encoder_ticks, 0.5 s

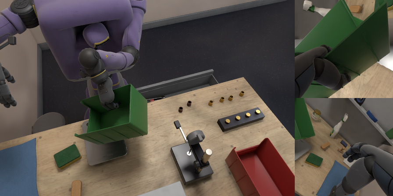R joints 83 57 -45 115 69 -102 46, 481 -306 323, 0 -1 -100, 100 0 0, 83, tips 17 -11 104, 26 92 107, 7 92 107. L joints 57 -19 -34 81 -18 -114 2, 539 19 189, -3 50 -87, -96 23 17, 0, tips 16 -31 105, 26 -44 105, 7 -44 105. Torso joints 398. Camera 1024 0 848, -57 18 -80, 31 95 -1
2990,2697,1534,3357,2828,891,2566,83,17,-11,104,26,92,107,7,92,107,2697,1836,1666,2964,1842,748,2068,0,16,-31,105,26,-44,105,7,-44,105,398

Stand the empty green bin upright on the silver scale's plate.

2989,2698,1534,3358,2827,891,2567,83,17,-11,104,26,92,107,7,92,107,2659,1868,1609,2956,1983,823,2381,0,17,-55,94,26,-29,96,7,-36,101,398
